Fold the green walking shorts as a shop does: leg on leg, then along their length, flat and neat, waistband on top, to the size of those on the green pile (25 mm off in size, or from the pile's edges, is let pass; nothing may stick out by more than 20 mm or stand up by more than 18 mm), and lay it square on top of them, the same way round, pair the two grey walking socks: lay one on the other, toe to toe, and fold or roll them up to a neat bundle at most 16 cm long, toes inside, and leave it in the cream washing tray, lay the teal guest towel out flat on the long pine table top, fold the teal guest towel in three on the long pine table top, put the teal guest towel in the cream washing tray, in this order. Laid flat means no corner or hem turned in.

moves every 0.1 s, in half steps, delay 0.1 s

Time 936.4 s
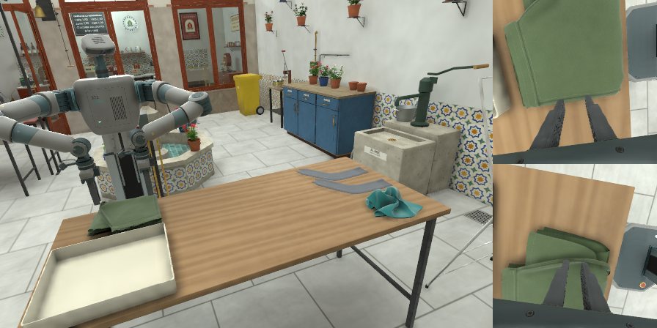C522 R319653534500600500464500593022e244549523 L377651548500600500464500593038e440561601

R500482474
R499492492
hold
hold
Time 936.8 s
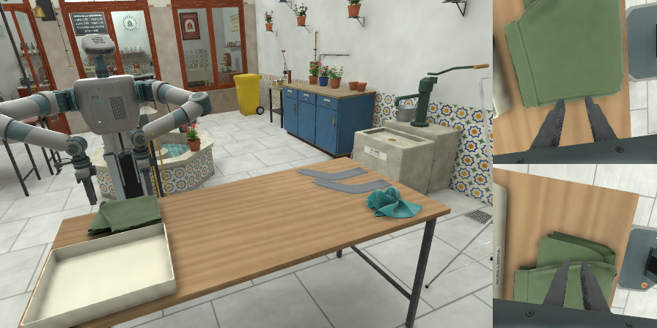C522 R319650529500600500464500593022e242547523 L377651548500600500464500593038e440561601

hold
R512518519500500500514
R523538536e540522498
R533554553
R533558555
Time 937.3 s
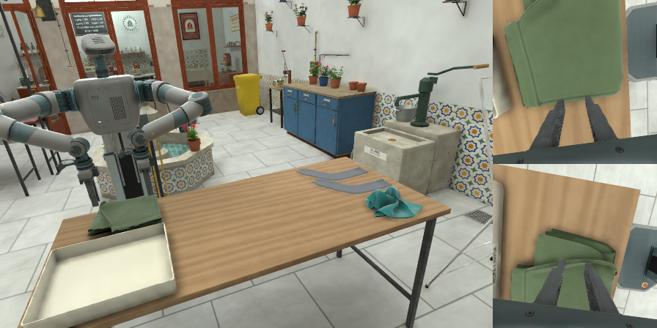C522 R321653532500600500464500593036e244548523 L377651548500600500464500593038e440561601

R524554542
R514546525
R505540510
R500534504
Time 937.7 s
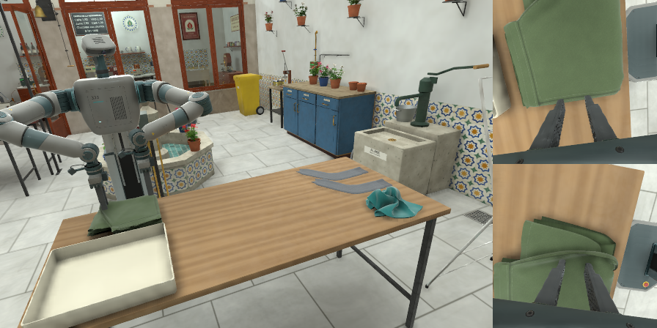C522 R325662538499600500464500593036e252554523 L377651548500600500464500593038e440561601

R498526502
hold
hold
hold
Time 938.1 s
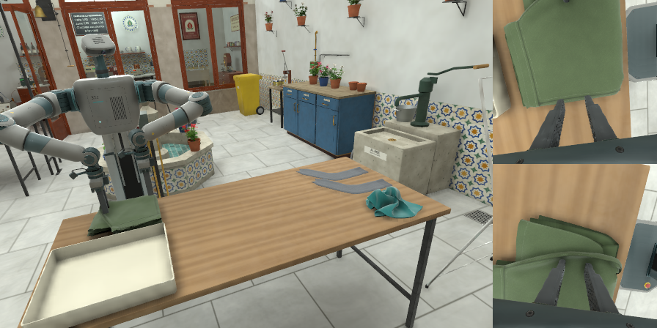C522 R325666538500600500464500593036e252557523 L377651548500600500464500593038e440561601

hold
R492500499
R486500497
R478500494
R476500494
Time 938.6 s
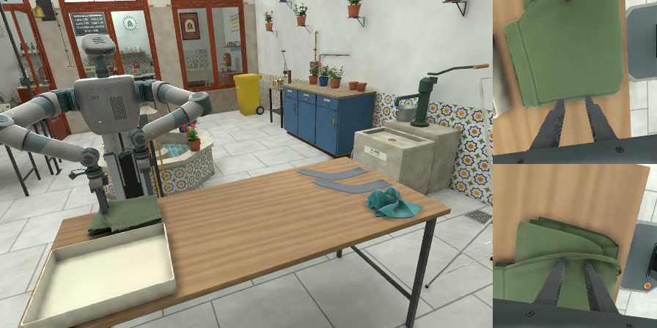C522 R324666537500600500464500593036e252557523 L377651548500600500464500593038e440561601

R474502494
R476502494
R478504494
R480504494
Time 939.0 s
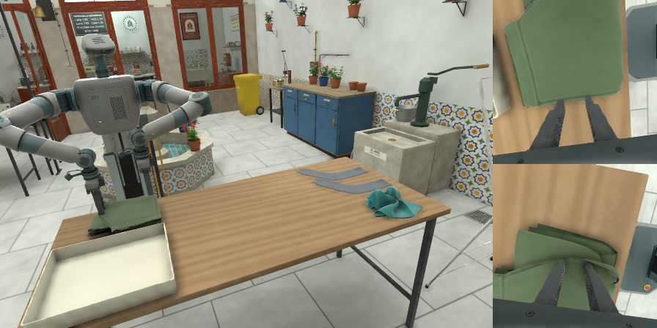C522 R320667536500600500464500593036e248557523 L377651548500600500464500593038e440561601

R480506494
R482506494
R486508497
R490510499
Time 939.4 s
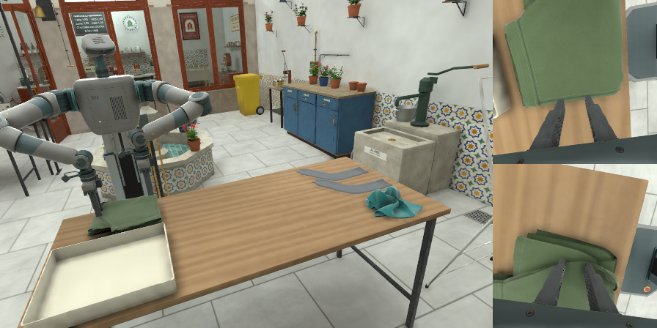C522 R318668535500600500464500593036e245558523 L377651548500600500464500593038e440561601

R494512499
R496512500
hold
R498504502
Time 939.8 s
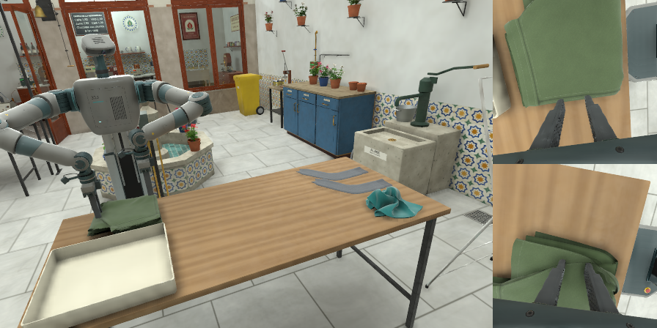C522 R317670535500600500464500593036e244559523 L377651548500600500464500593038e440561601

R498502502498500500500
hold
hold
hold
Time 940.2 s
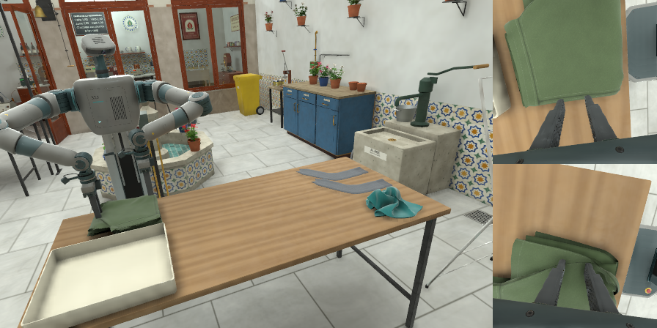C522 R317670535500600500464500593036e244559523 L377651548500600500464500593038e440561601

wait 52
R496494502
R494486499
R492480499e494484499
R490474499e492480499
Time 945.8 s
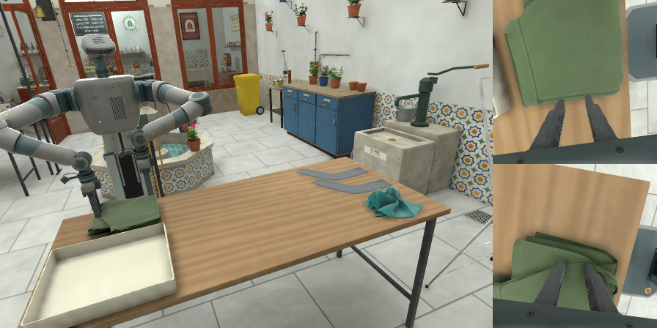C522 R317669535500600500464500593036e244559523 L377651548500600500464500593038e440561601

R490464499e488474499
R490456501e488470499
R490448503e488464499
R490446503
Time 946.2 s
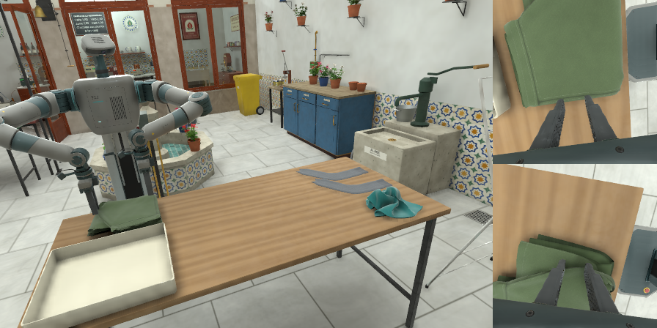C522 R315663534500600499464501593036e242555523 L377652548500600500464500593038e440561601

R492460503
hold
hold
hold
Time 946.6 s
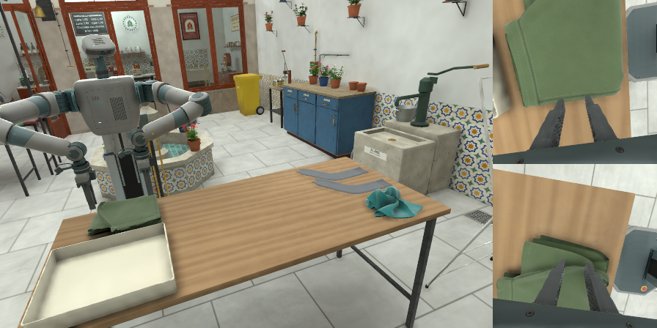C522 R314658534500600499464501593036e240550523 L377651548500600500464500593038e440562601

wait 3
R500498502
hold
hold
R512484475
R525468446e516480497
R535456421e522474500
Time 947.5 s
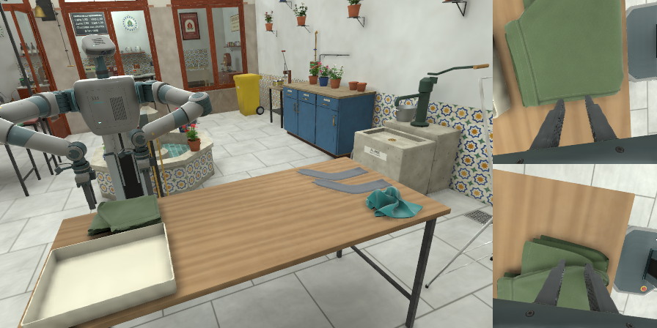C522 R314657534500600500464500593036e240550523 L377651548500600500464500593038e440562601

R535454419e524476498 L500498502
R525468440e516486499
hold
hold
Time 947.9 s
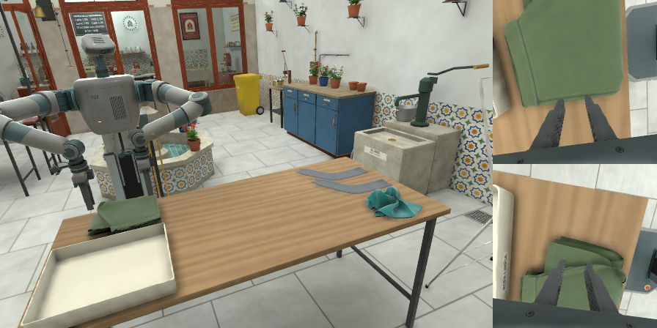C522 R319651522500600500464500593036e243546523 L377651548500600500464500593038e440561601

hold
hold
hold
R499500512500486500479
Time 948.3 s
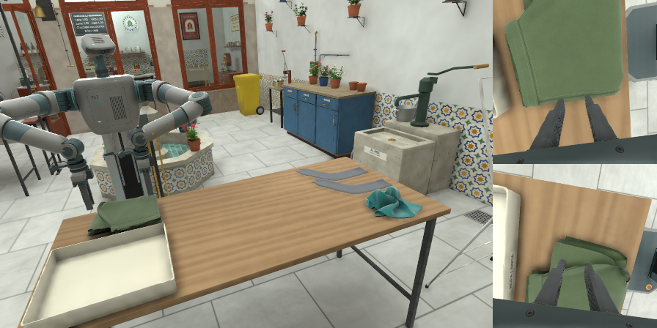C522 R320650520500600500464500593036e244545523 L377651548500600500464500593038e440561601

R498502524500472500500
R499504534500458500500
R499506536500454500500
R499506538500452500500
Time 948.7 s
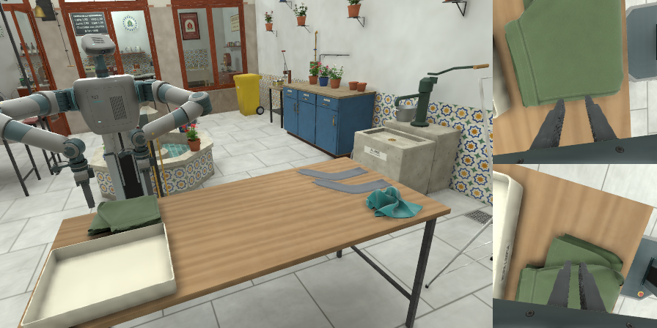C522 R320651523500600500451500587015e243545523 L377651548500600500464500593038e440561601

R499506538500452500500
R499506538500452500500
R499506538500452500500e512498499
R499506538500454500500
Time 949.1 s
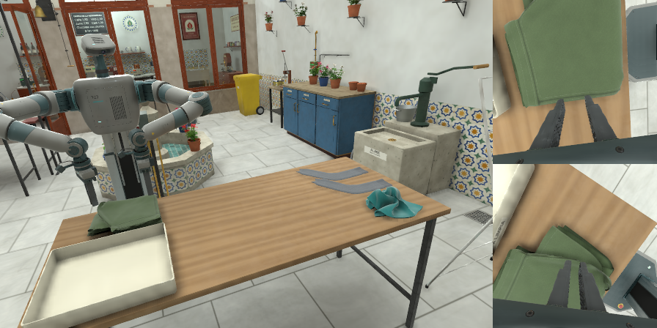C522 R320652529500600500430500571015e244546523 L377651548500600500464500593038e440561601

R499504538500454500500
R499506538500454500500
R499506538500452500500
R499506538500452500500
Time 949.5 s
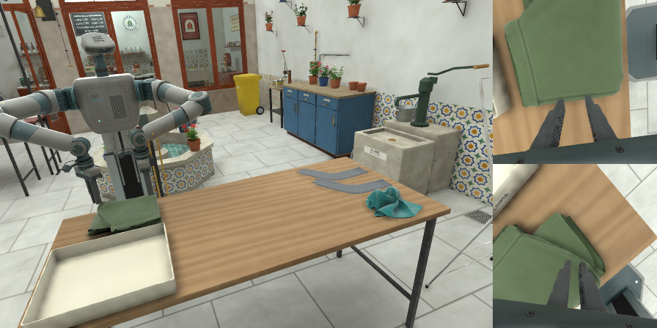C522 R320653535500600500414501551015e245545523 L377651548500600500464500593038e439561601

R499506538500452500500
R499506538500452500500
R499506538500454500500
R499506538500454502500
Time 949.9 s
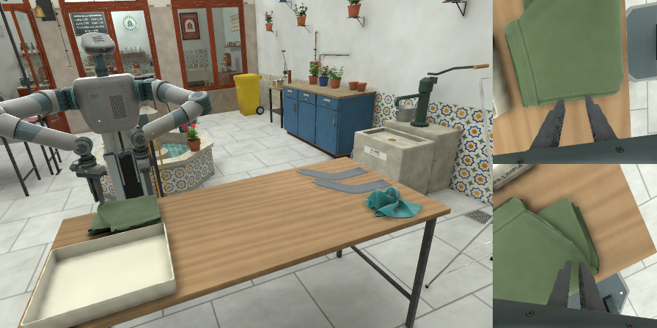C522 R320654540500600500404501527015e247546523 L377651548500600500464500593038e439561601

R499506538500454502500
R498506540500452500500e520496500
R499506538500452500500
R499504538500452500500
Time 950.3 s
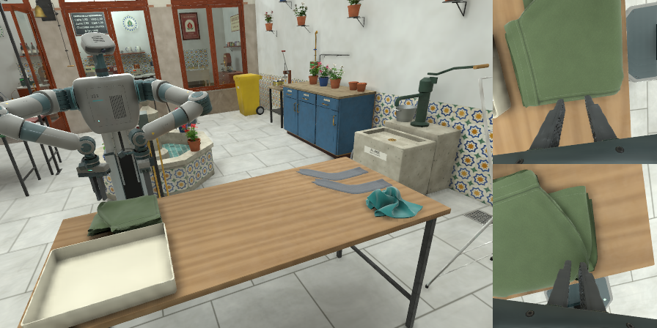C522 R320655546500600500400500501015e250546523 L377651548500600500464500593038e439561601

R499506538500454500500
R497506538500454500500
R499506536500456500500
R498502528500466500500
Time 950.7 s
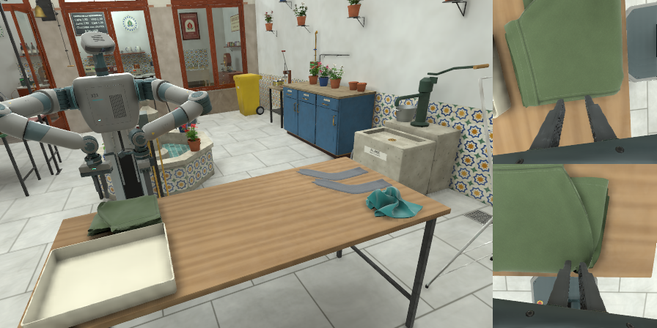C522 R320656551500600499402500479015e253546523 L377651548500600500464500593038e439560601

hold
hold
hold
hold
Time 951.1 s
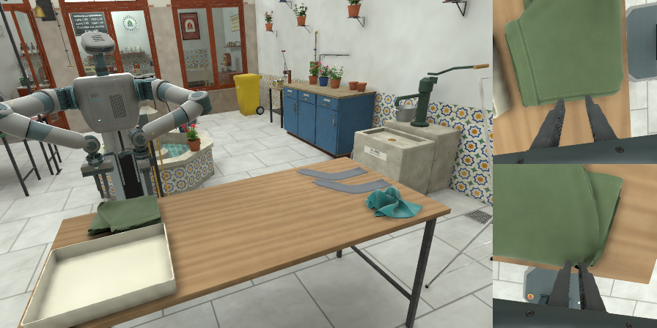C522 R320657554500600499407500464015e254546523 L377651548500600500464500593038e439560601

R500512502
R500526502
R500538502
R498540502
R498534502
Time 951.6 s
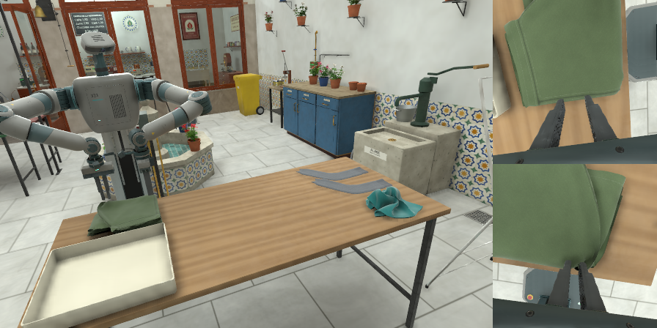C522 R320660554500600500407500464015e255548523 L377651548500600500464500593038e439560601

R498528502500500500500
R500522502
R500520502
R500520502
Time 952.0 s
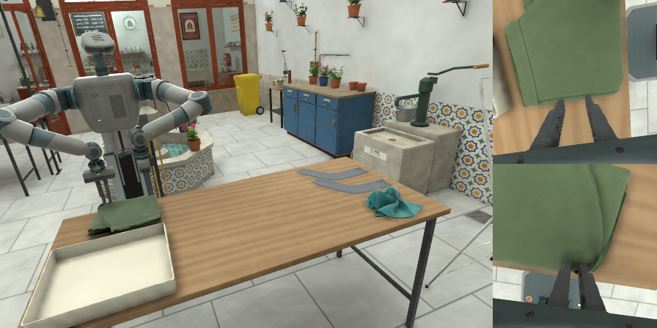C522 R320665554500600500407500464015e255552523 L377651548500600500464500593038e439560601

R500520500
R500520500
R498520502
R498516502
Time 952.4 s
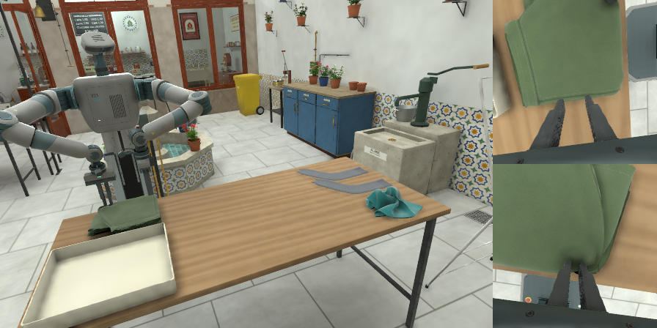C522 R320668554500600500407500464015e256555523 L377651548500600500464500593038e439560601

hold
hold
hold
hold
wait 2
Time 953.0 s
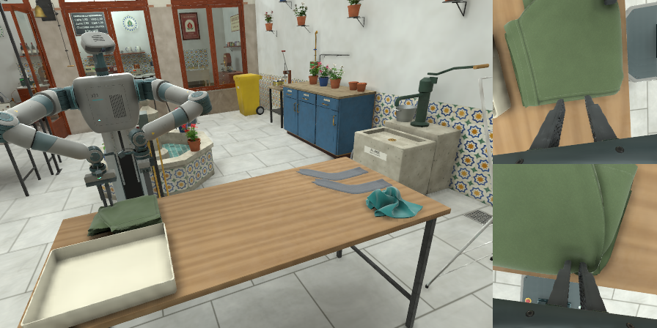C522 R320669554500600500407500464015e256556523 L377651548500600500464500593038e439560601

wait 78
R496492502
R496476502
R498462502
R498452500
R495448484
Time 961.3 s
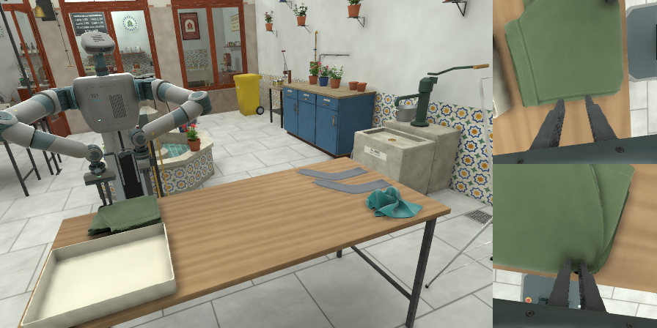C522 R320667554500600500407500464015e255554523 L377651548500600500464500593038e439560601

R491448465
R486450449
R487454445
R490466459
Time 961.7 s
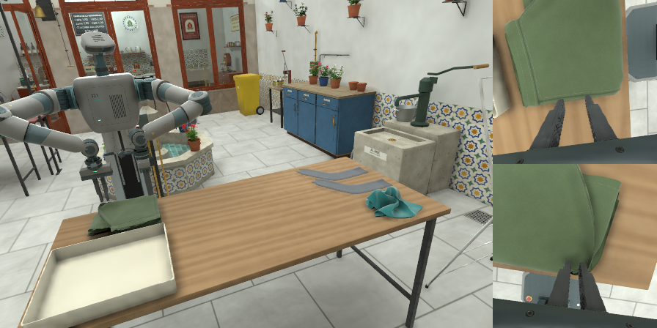C522 R319659550500600500407500464015e251548523 L377651548500600500464500593038e439560601

hold
hold
hold
hold
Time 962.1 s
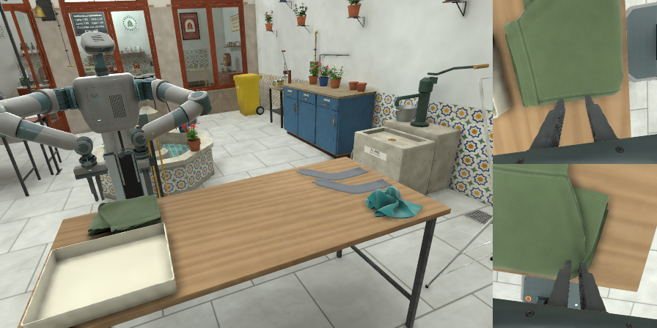C522 R318655545500600500407500464015e248544523 L377651548500600500464500593038e439560601

hold
R496496496500514500500
R495492490500526500500
R491490485500536500500
R491488485500540500500
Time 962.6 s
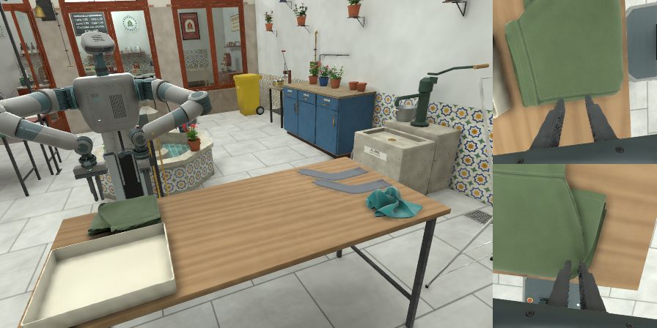C522 R317654544500600500405500469015e247544523 L377651548500600500464500593038e439560601

R491488485500542500500
R491488485500542500500
R491488485500542500500
R491488485500542500500
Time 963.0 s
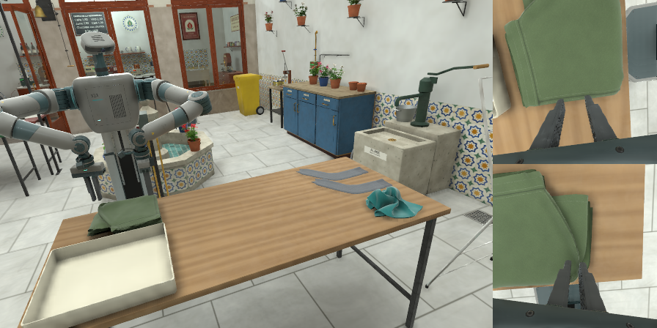C522 R316653541500600500401500488015e244544523 L377651548500600500464500593038e439560601

R491488485500542500500
R491488485500542500500
R491488485498542500500
R493490485498540500500
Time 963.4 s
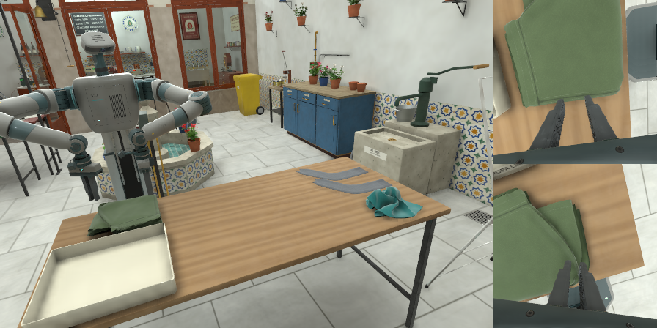C522 R315651538500600500401500514015e241544523 L377651548500600500464500593038e439560601

R495492490500530500500
hold
hold
hold
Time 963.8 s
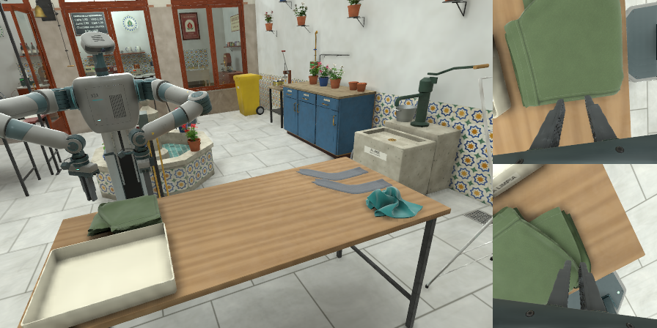C522 R314650536500600500405500532015e239544523 L377651548500600500464500593038e439560601

hold
B500501500
B500504500
B501508500
B501513500
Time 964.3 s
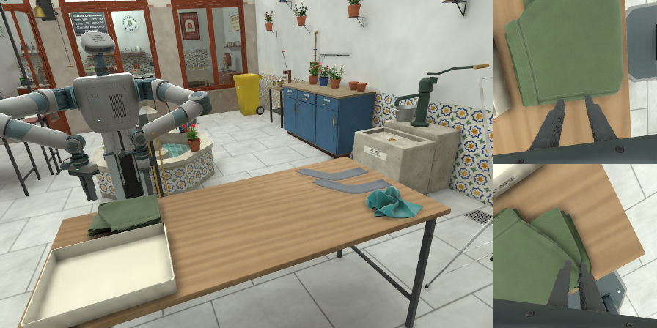C522 R314650536500600500406500533015e240544524 L377651548500600500464500593038e440560601

B501518500
B501523500
B502528500
B502532500
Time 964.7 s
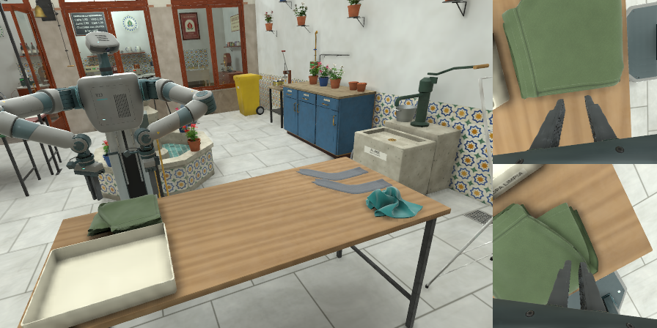C522 R321650538500600500406500533015e246544526 L384651550500600500464500593038e447560603

B503536500
B503540500
B503544500
B503547500
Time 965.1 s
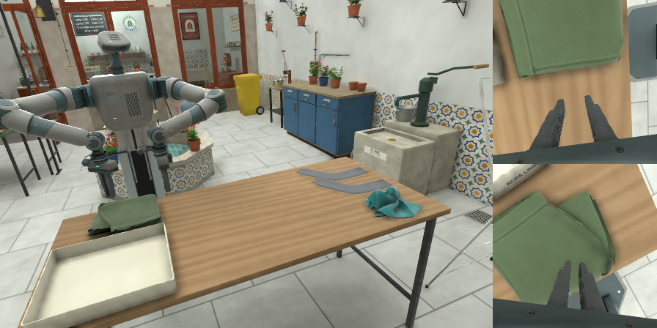C522 R333650542500600500406500533015e260544530 L396651554500600500464500593038e461560608

B503551500
B503555500
B504559500
B505561501
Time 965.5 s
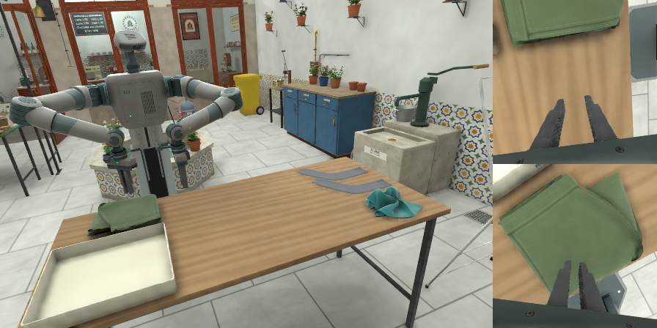C522 R355650549500600500406500533015e280544536 L418651561500600500464500593038e481560614

B505564501
B504567500
B504570500
B505571500
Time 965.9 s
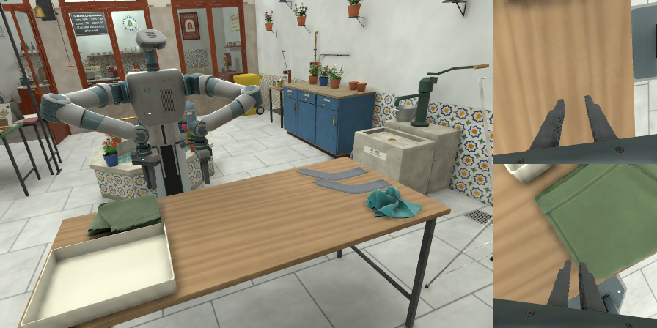C522 R381650557500600500405500533015e306544544 L444651569500600500464500593038e506560622

B505573500
B505575500
B505576500
B505577500
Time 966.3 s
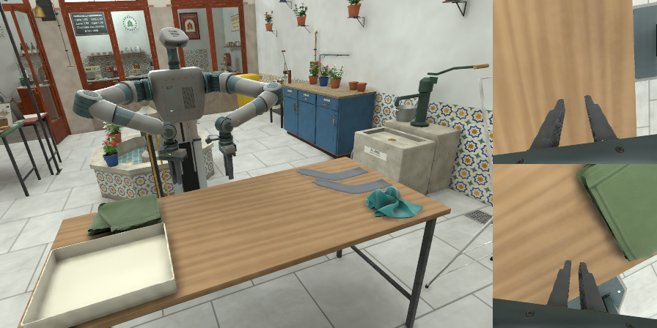C522 R410650566500600500406500533015e335544553 L473651578500600500464500593038e535560631

B505578500
B505579500
B505579501
B505579501
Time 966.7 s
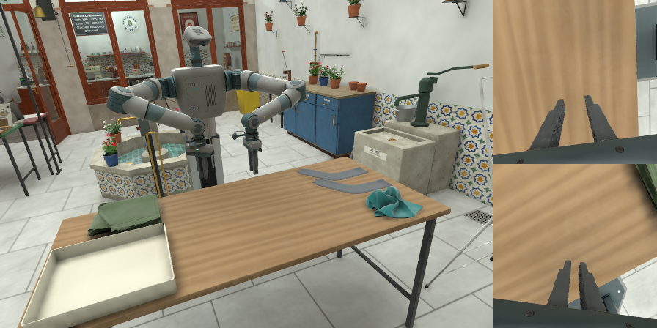C522 R441650576500600500406500533015e366544563 L504651588500600500464500593038e566560641

B505578500
B506578500
B506577500
B505576500
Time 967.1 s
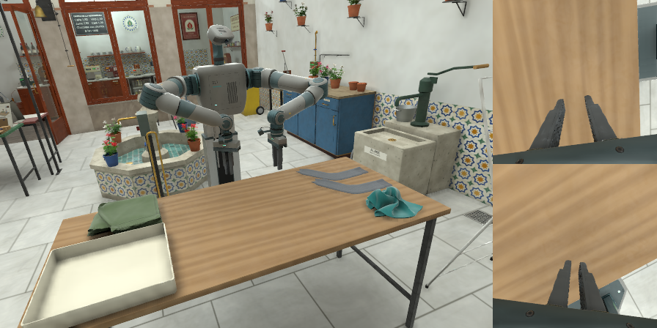C522 R472650586500600500405500533015e397544573 L535651598500600500464500593038e597560651

B505574500
B505573500
B505571500
B504569500
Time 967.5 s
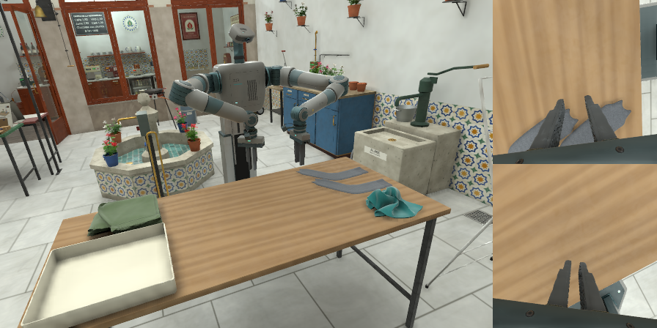C522 R502650595500600500405500533015e427544582 L565651607500600500464500593038e627560660

B504566501
B504563500
B504560500
B504557500
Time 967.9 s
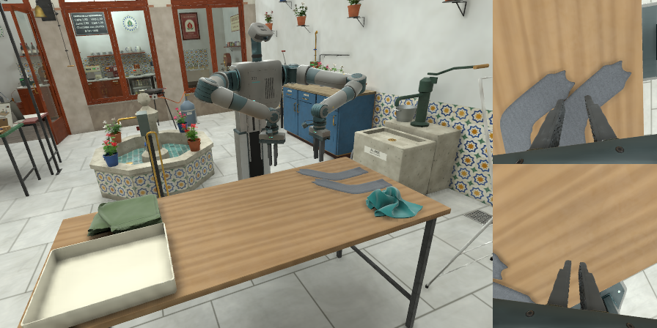C522 R529650604500600500405500533015e454544591 L592651616500600500464500593038e654560669

B504554500
B503551500
B503547500
B503543500
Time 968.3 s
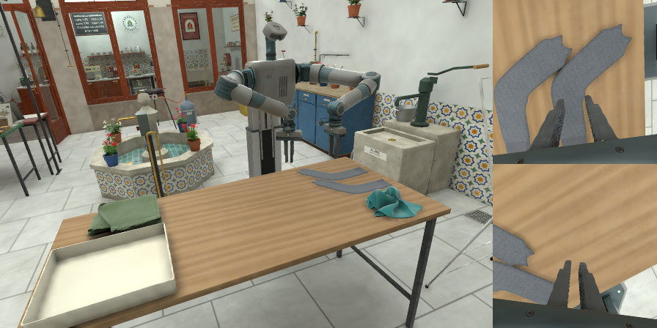C522 R548650610500600500405500533015e476544598 L611651622500600500464500593038e676560676

B503538500
B502534500
B502530500
B502526500
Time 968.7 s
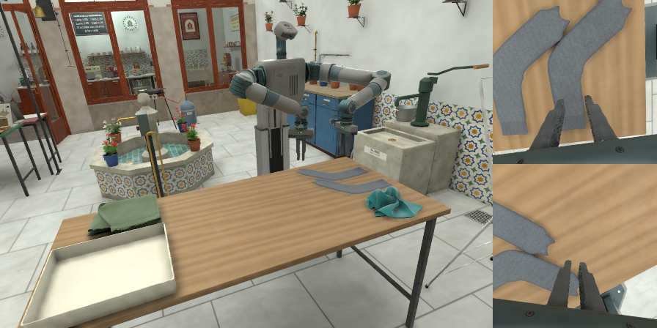C522 R566650615500600500405500533015e491544602 L630651628500600500464500593038e691560681

B501522500
B501517500
B501512500
R496498502 B501507501
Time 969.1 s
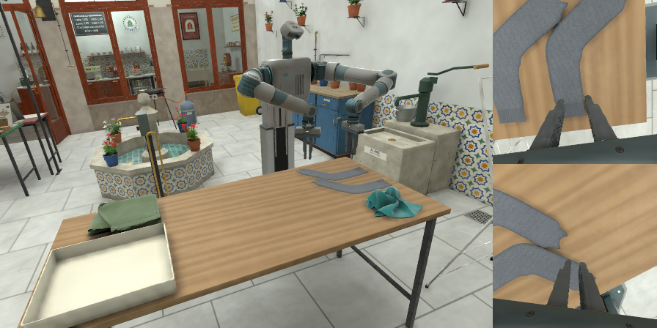C522 R575650618500600500405500533015e500544605 L639651631500600500464500593038e700560684

hold
hold
R498500502500500500540 L498498500500498500510
R500504498500504500500 L509502487500484500500
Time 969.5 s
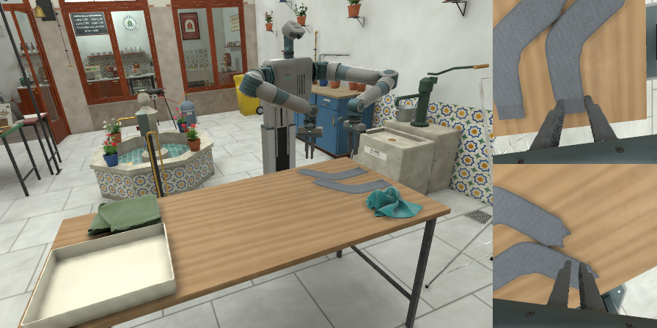C522 R577650619500600500405500532015e502544606 L640651631500600500464500593038e702560684

R507510493500506500500 L521508472500470502500
R509514489498510498500 L530514460500458502500
R509516487498510498500 L534516455500452502500
R509518487498512498500 L534516455500450500500
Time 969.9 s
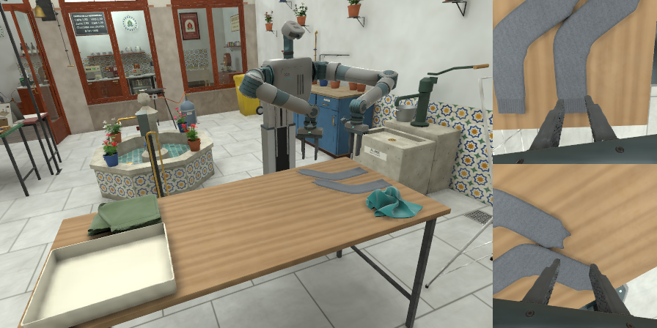C522 R578651618500600500406500535055e503545606 L643652627499600500453500588038e702561684

R509518489498512498500 L534514455500448500500
R509518489498512498500 L532514455500448502500
R509516487498512498500 L532516453500450502500
R507516487500510498500 L532516453500450502500
